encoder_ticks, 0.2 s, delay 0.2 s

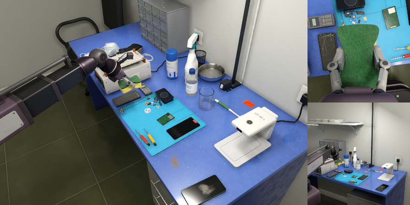R joints -24 94 96 -20 -60 35, 775 260 187, 57 -6 -82, -10 -99 0, 41. Torso joints 597. Camera 486 -545 791, 33 68 -66, 86 -50 -8
1775,94,96,1825,1364,2447,41,597

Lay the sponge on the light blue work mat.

1845,85,87,1854,1381,2392,40,598
